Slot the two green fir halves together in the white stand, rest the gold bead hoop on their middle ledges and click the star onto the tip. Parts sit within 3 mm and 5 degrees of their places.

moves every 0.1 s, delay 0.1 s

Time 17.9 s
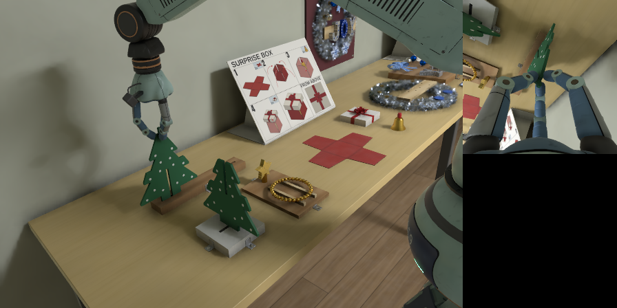C527 R446581444496600503433495574011t500488648i512508647m488508647e523494405

Rt500519489i479487486m519487486
Rt500519489i486487489m514488489
Rt500519489i488487490m513488490
Rt500518490i488486490m513487490
Ri489486490
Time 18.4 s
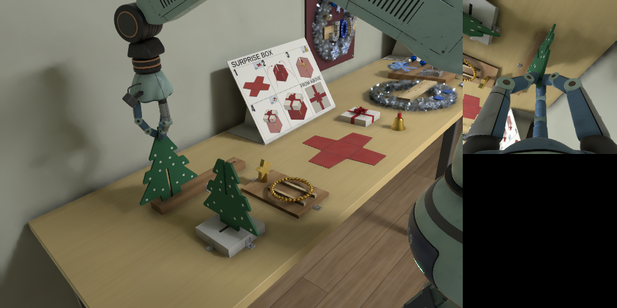C527 R446581444496600503433495574002t500490647i505506644m493506644e523494405

hold
Ri489485490m512486490
R500498500
R500489500
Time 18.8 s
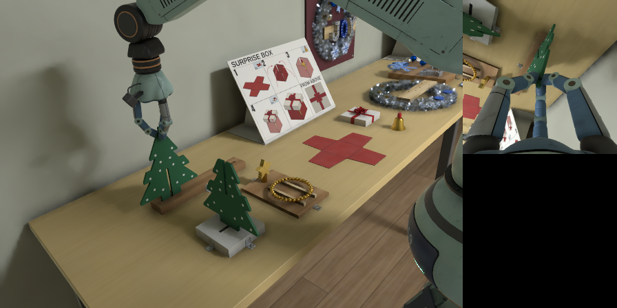C527 R446581444496600503433495574002t500490647i505506644m493506644e523494405

R501479500t500519489i490485490m511486490
R503471499
R505467496
R511461491499500500500i491485491m510486491
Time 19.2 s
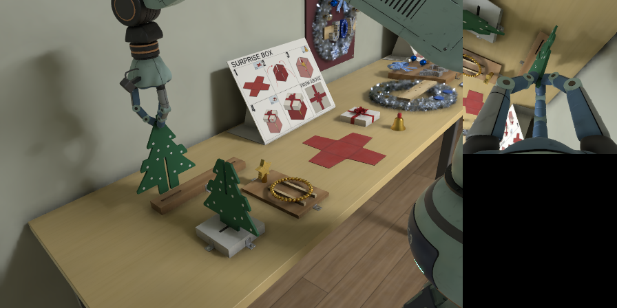C527 R446572444496600503433495574002t500489647i505506644m493506644e525491404

R519458485498500499500
R526457480497500499500
R529461477497500498500t500520488i492484492m509486491
R532464475497500498500
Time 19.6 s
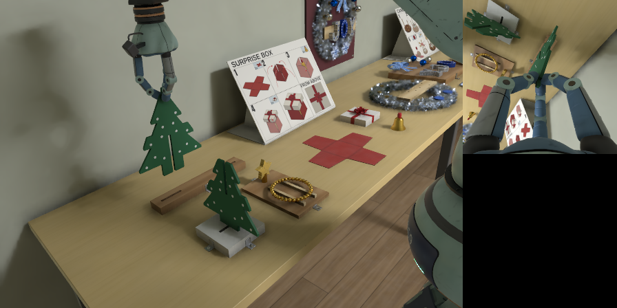C527 R455554436496600500433497574002t500489647i505506644m493505644e533480399

R534466474497500498500
R536469473497500498500i493484492m508485492
R537471471497500498500
R537475472497500498500
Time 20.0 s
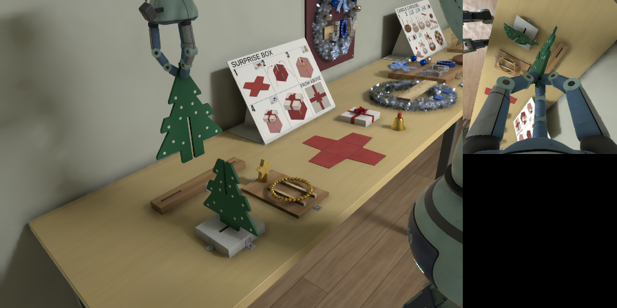C527 R469540424498600497432501574002t500489647i505505645m493505644e547467392

R535480473497500498500t500521487i495484492
R528489478
R520497484
R510500492i495484493m507485492
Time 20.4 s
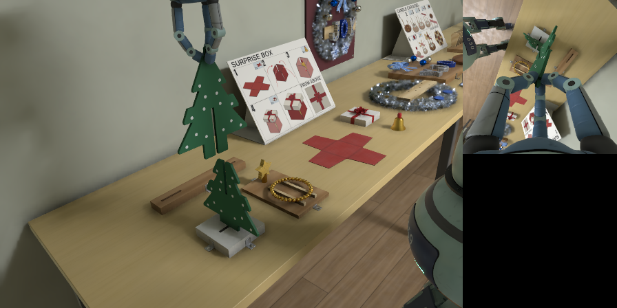C527 R483533412499600494432504574002t500489647i505505645m493505645e563458383

R503500498
hold
hold
R500504500499499500500
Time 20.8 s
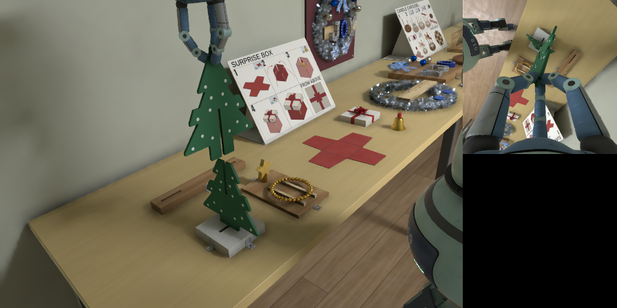C527 R484533411500600493432505574002t500489647i506505645m493505645e564458383

R501507500
R501507500500499500500
R500504500
hold
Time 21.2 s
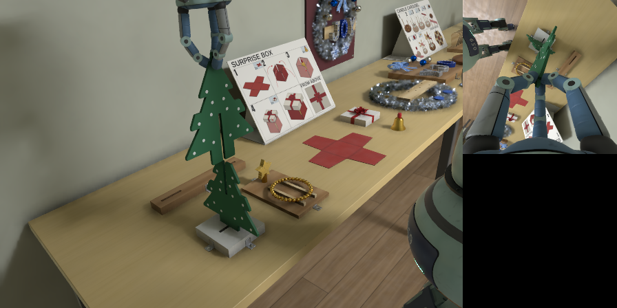C527 R484536411500600493431505573002t500489647i506505645m493505645e563458383

hold
Rt500522486m506485492
hold
R500500500
R500501500
R499502500
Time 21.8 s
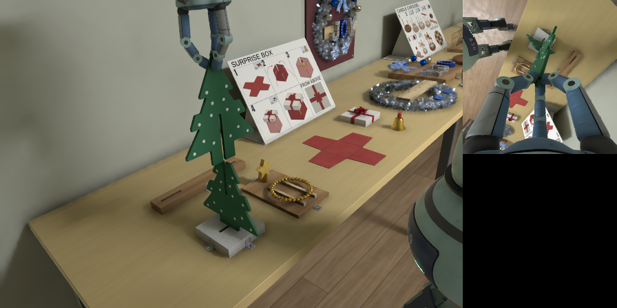C527 R484536411500600493431505573002t500489647i505505645m493505644e563458383

R499503500
R500505500
R500506500
R500505500
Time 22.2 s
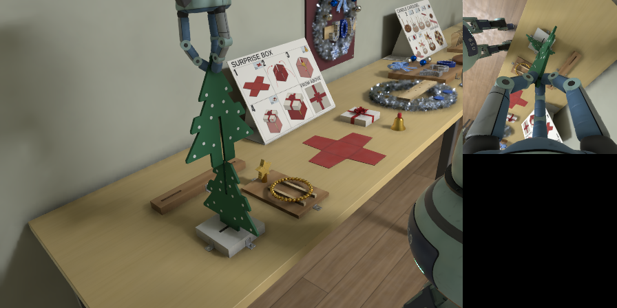C527 R484538411500600493431505573002t500489647i506505645m493505644e563458384

R500504500
hold
hold
Rt500523486i496485494m506486493
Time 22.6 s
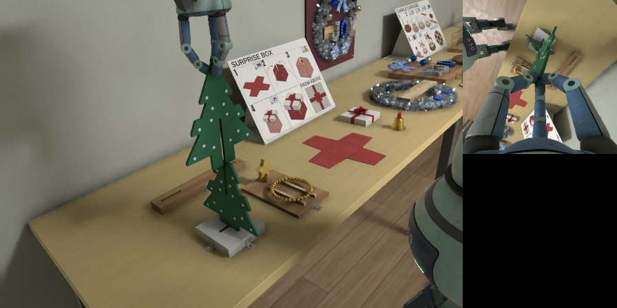C527 R484538411500600493431505573002t500489647i506505645m493505644e562458384

R501504500
R502513499
R502523499500500501500
R501529499
R501531499
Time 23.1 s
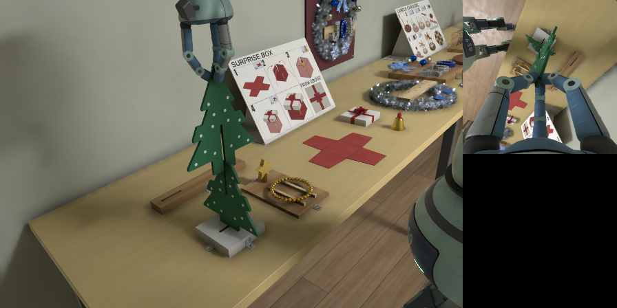C527 R484544411499600493431504572002t500489647i506505645m493505644e562459384

R500527499501500500500
R500521499
R500514499
R500508500
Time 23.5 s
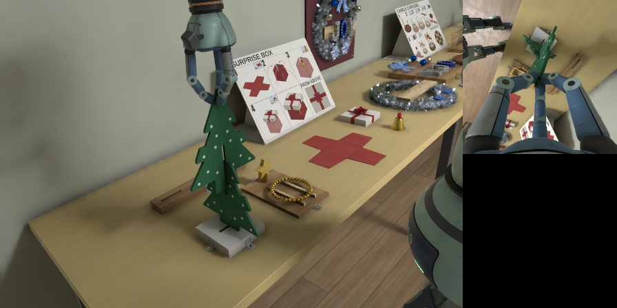C527 R484554411499600494431503572002t500489647i506505645m493505644e560460385

R500504500
hold
hold
hold
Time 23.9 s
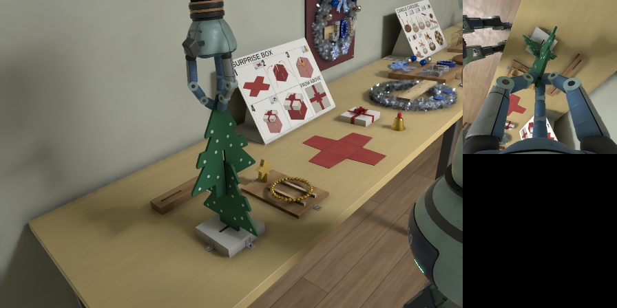C527 R484555411499600494431503572002t500489647i506505645m493505644e559460385

R500503500
R500505501
R500508500
R500510500500500499500
R500512499
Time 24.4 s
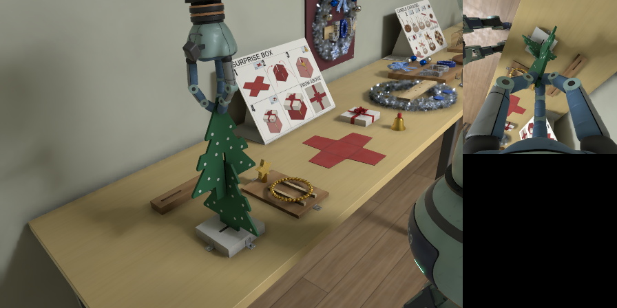C527 R484557411499600494431503572002t500489647i506505645m493505644e559460385

R499513499
R500512500
R500510500
R501508501
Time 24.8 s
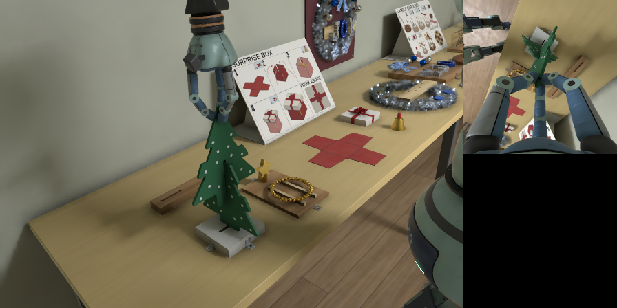C527 R484562411499600494431504572002t500489647i506505645m493505644e557461385

R501507501499500500500
R501505501
hold
R501502500500500500500
